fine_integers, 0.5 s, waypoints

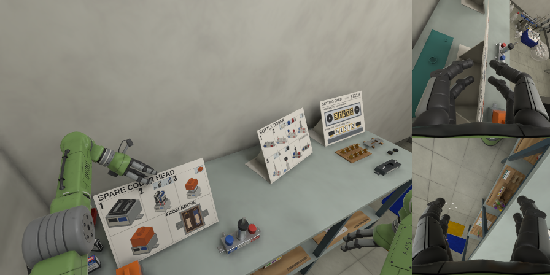R 402 -467 1056, 0 0 -100, 57 82 0, 126, tips 18 -74 147, 18 74 147, -18 74 147, -18 -74 147. L 616 256 1128, 17 -74 -65, -73 -54 42, 28, tips 19 22 147, 18 -22 146, -18 -22 147, -18 22 147. Base. Head 4 36. Camera 121 6 1677, 81 6 -59, 7 -100 0
40228,-46661,105578,-9403,-29951,-30,12610,1842,-7386,14666,1842,7368,14672,-1842,7368,14672,-1842,-7368,14672,61573,25593,112773,21969,-8739,6147,2815,1857,2201,14670,1842,-2213,14619,-1842,-2177,14676,-1842,2181,14687,0,0,0,694,6289

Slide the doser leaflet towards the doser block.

40235,-46614,105600,-9398,-29938,-35,12610,1842,-7381,14669,1842,7362,14675,-1842,7362,14675,-1842,-7362,14675,66713,26946,117258,22979,-7701,6636,2819,1856,2156,14597,1842,-2284,14647,-1842,-2259,14678,-1842,2170,14692,4,-4,-1,692,6288
